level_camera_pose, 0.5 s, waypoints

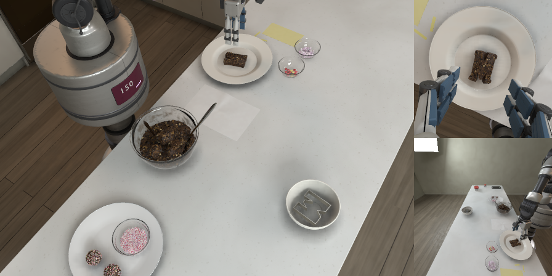R 22 979 1129, -1 100 0, -30 -1 -95, 78. Camera 2027, -7 82 57, 100 8 0
R506745532499600500470499405078

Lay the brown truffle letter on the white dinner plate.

done
